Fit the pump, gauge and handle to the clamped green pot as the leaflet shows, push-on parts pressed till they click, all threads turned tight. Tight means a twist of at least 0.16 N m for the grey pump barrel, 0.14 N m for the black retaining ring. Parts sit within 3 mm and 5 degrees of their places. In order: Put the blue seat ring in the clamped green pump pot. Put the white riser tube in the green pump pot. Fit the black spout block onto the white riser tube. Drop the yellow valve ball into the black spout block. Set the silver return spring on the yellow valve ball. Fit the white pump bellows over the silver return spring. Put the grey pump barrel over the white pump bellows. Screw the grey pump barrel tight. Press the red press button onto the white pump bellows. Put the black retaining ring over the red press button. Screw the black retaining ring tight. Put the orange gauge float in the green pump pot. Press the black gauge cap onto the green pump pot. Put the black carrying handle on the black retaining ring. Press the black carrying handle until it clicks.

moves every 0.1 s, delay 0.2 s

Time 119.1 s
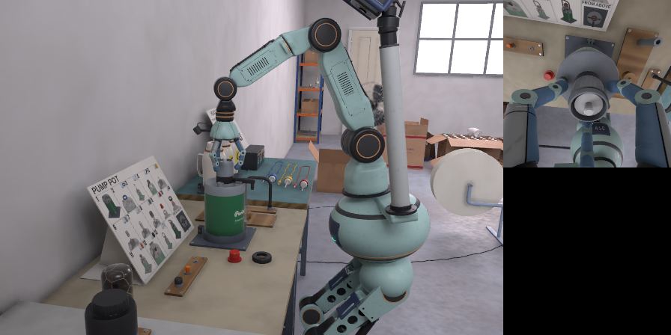C513 R481576589500600500555500584066t500460647i536520646m465520646e559473597

R505477482499488506500t500503500i497499500m502499500
R508489472497481511500t500504501i497498501m503498501
R511498468496479515500t500503500i497498500m504498500
R511503470496480517500t500520493i476486489m524486489
R510509472496480517500t500505499i495497499m505497499
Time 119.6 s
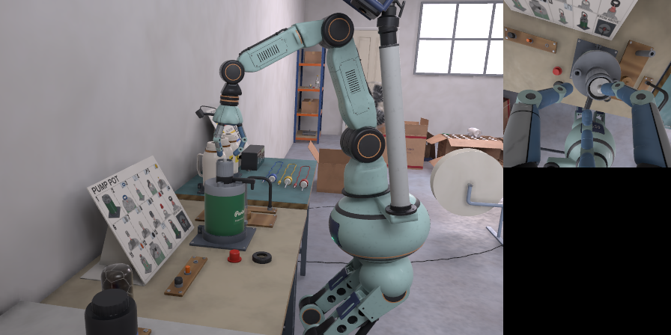C513 R484565580488599497536507593049t500468647i528516646m471517646e572469597

R509516475497480517500t500496502i505503503m495503503
R508527477499479516500
R507539478501478514500
R506547479504477511500
R505550482506477506500
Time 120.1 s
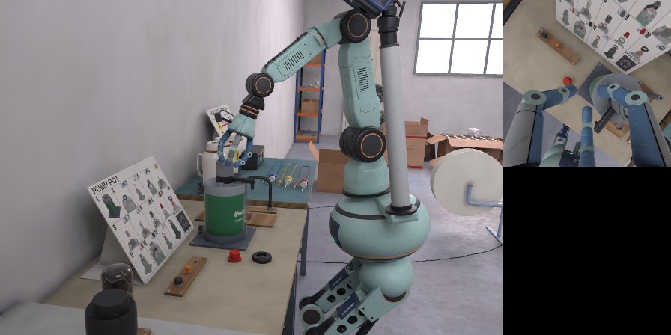C513 R488574565462591485494514599041t500471647i524514647m475514647e577467598

R505549482508478499500
R504549482511478494500
R503544483512480490500
R503538485512483487500
R503535486513483486500
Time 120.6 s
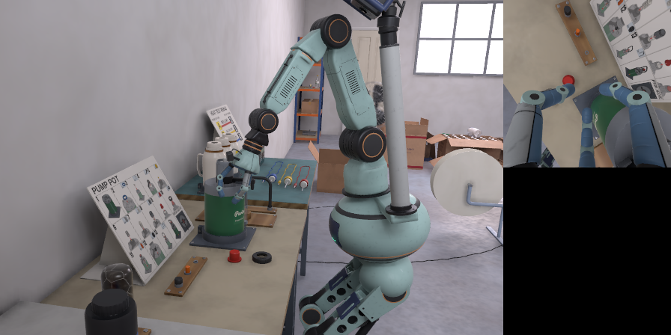C513 R490601555469593483453501588044t500470647i526515647m474515647e556475588

R502534487512483486500
R502535487510484488500
R502537488509485490500
R501532493505490494500
R500525497501496498500
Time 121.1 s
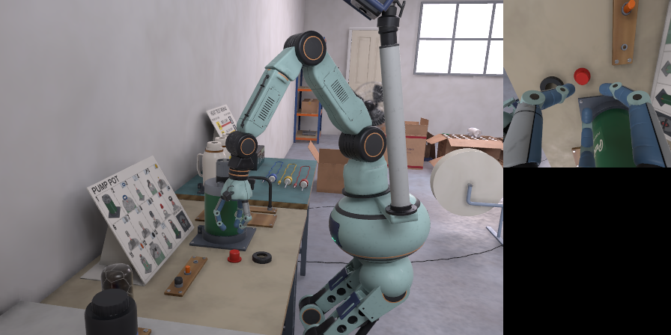C513 R492620548497600498428499569044t500470647i526515647m474515647e537490575

R501514500
R500504500
hold
hold
hold
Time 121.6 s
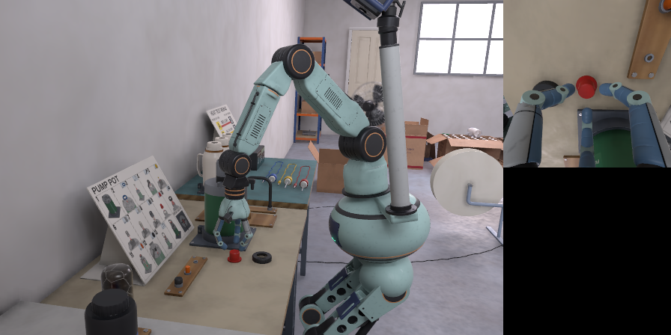C513 R492629547500600500423500564044t500470647i526515647m474515647e533495573

R501509500
R502517500
R501517500
R500513500
R500508500
hold
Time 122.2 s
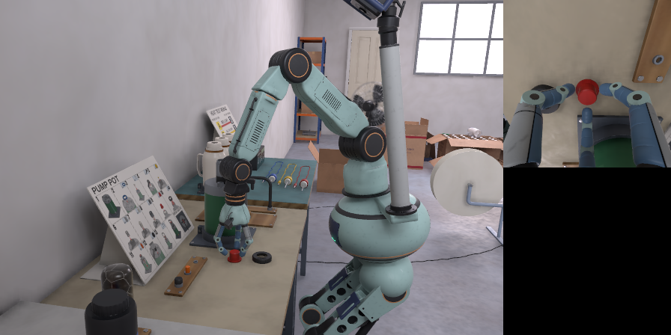C513 R492635547500600500423500564044t500470647i526515647m474515647e530499571

hold
Rt500506500i495497500m505497500
hold
Rt500506500i495497500m505497500
Rt500506500i495497500m505497500
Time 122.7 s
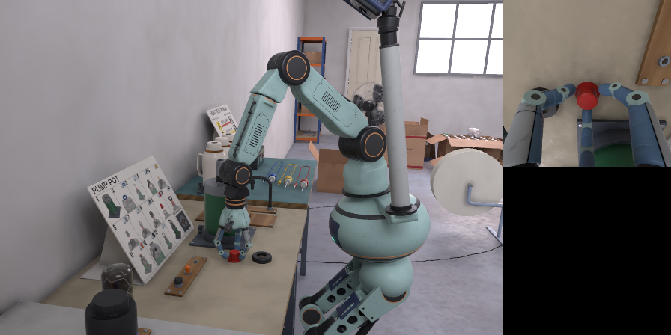C513 R492637547500600500423500564036t500475647i523513647m477513647e529499571

Rt500505500i495497500m505497500
Ri495497500m505497500
Rt500509496i489493494m511493494
Rt500517491i478487486m522487486
Rt500524486i471483479m530483479
Rt500523487i471484480m529484480
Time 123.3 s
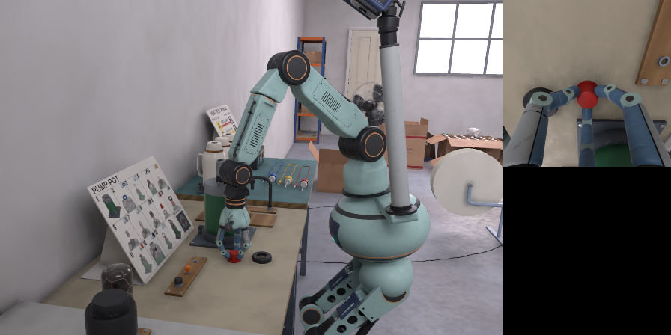C513 R492637547500600500423500564026t500480647i519510647m481511647e529499571

Rm528484481
hold
hold
R500490500
R500478501500499501500
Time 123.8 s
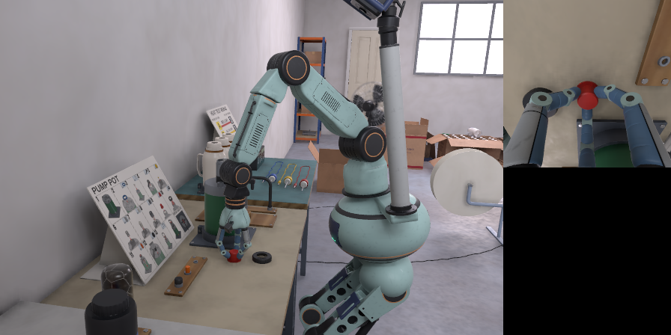C513 R492637547500600500423500564025t500481646i518510646m482511646e529499571

R500467502497495504500
R500461503495490508500
R500461505493487512500
R501463505492486515500
R501463505492486517500
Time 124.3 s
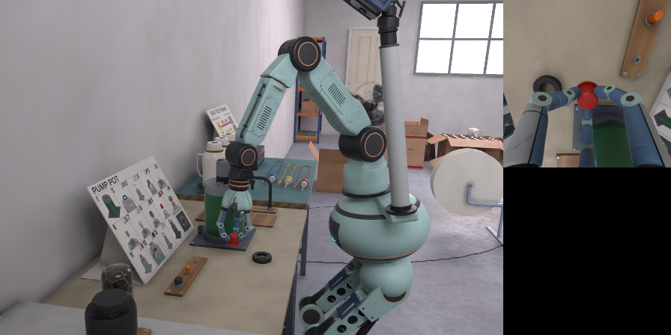C513 R492619548489599493416494554025t500481646i518510646m482511646e541486578

R501463505493486517500
R500459506496485517500
R499453506499483516500
R499450506504482512500
R498449508507482508500
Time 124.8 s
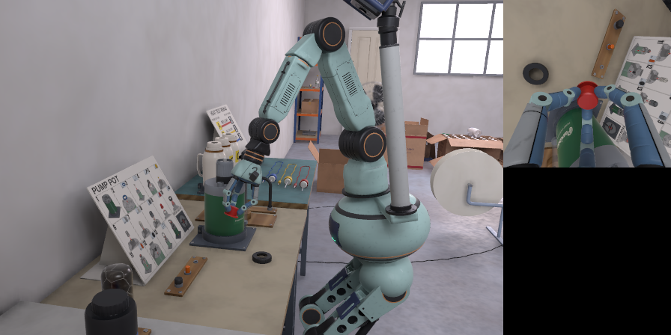C513 R491597550463590477409470530025t500481646i518510646m482511646e562472590

R496452513509482506500
R494454520511482505500
R491459529513484502500
R489466535514487497500
R488476537515490491500
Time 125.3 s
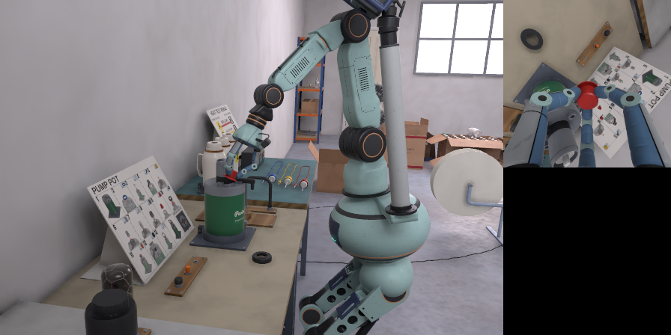C513 R489571560461590480409458492025t500481646i518510646m482511646e581466599

R487483537515492487500
R486487537513493484500
R487490537511493483500
R488494535509493485500
R490500530507494489500
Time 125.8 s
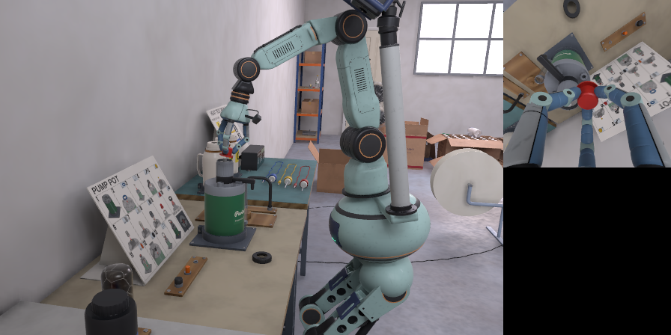C513 R484561580486599496406485469025t500481646i518510646m482511646e573468598

R494509519505497494500
R497516509
R499512503
R500504500500501500500
hold
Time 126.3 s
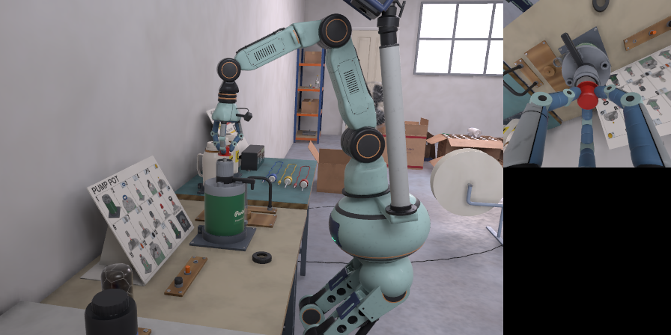C513 R482565589496600502407497463025t500481646i518510646m482511646e565471597

R500500500
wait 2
R500501500t500521489i471485481
R500503501501500500500
R500505501
R500505501501500501500
R500505500
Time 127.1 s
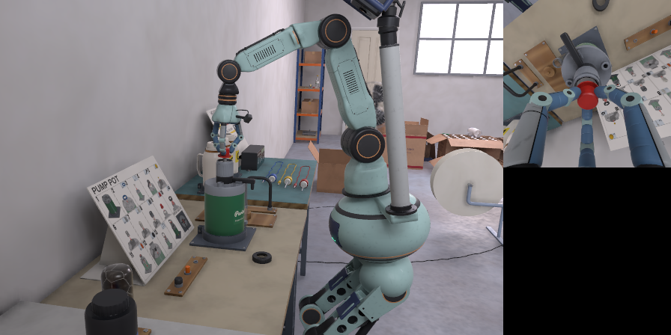C513 R482566590497600502407498464025t500481646i518511646m482510646e564471597

R500505500m529484480
R500505500
R500505500
R500505500
R500505500
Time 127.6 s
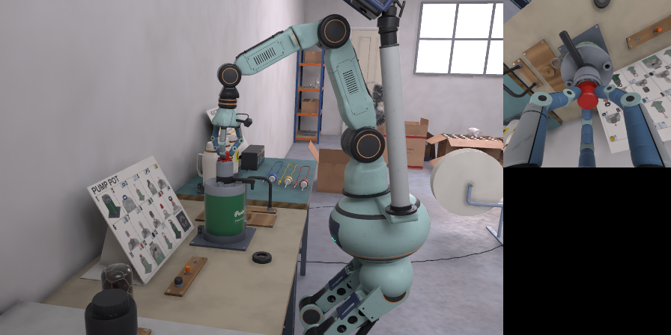C513 R482569590496600503407497464025t500481646i518511646m482510646e564471597

R500505500
R500505500
R500506500
R500507500
R500507500
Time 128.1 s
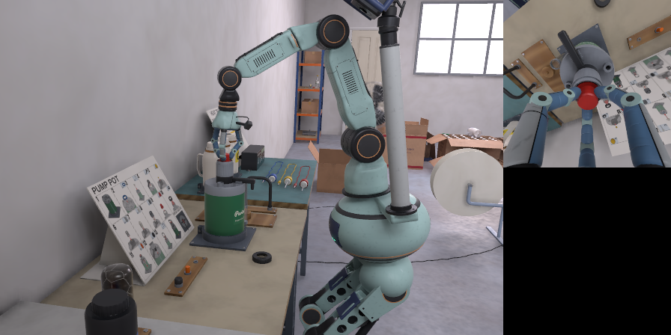C513 R482570590496600503407497464024t500481646i518511646m482511646e563471597

R500509500
R500510500
R499500500t500521489i473483482m529484481
hold
hold
R500501500
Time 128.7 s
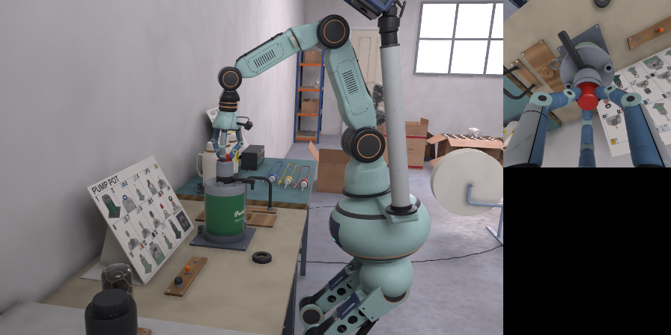C513 R482570590496600503407497464024t500481646i518510646m482511646e563471597

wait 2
R500500500
hold
Ri472484481m528483481
hold
Rt500516492i478488487m522487487
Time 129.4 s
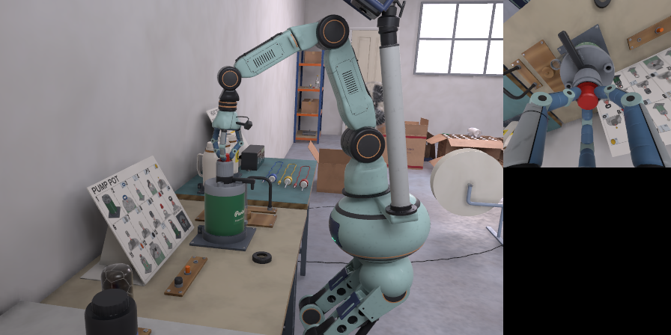C513 R482570590496600503407497464025t500481646i518511646m481511646e563471597

Rt500506498i492495497m508495497
Rt500499500i501500500m499501500
Rt500497500i503501500m498502500
Rt500495500i504502500m496502500
Rt500493500i506503500m495503499
hold
Ri503502500m498501500
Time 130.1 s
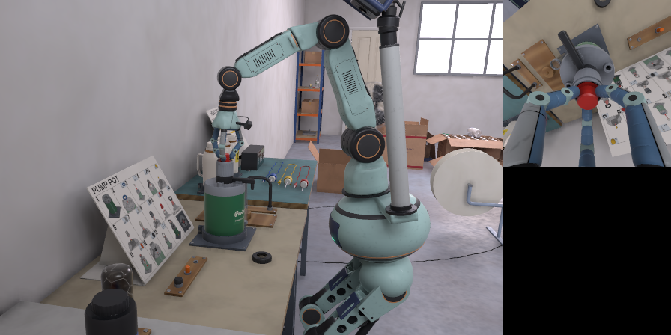C513 R482570590496600503407497464033t500476646i521512646m478513647e563471597

R500498500
R500490500
R501482499500499500500t500493500i505503500m495503500
R504479495500496501500t500484501i513508500m487508500
R509483489499492502500
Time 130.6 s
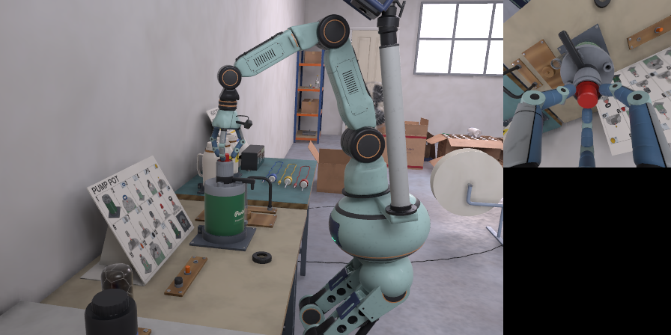C513 R482567590496600503407497463042t500472646i525515646m475514647e565471597

R516493481498485507500t500491500m491505500
R522505475497480512500
R524511473496478515500
R524513473496477516500i501500500
R524516472496476516500
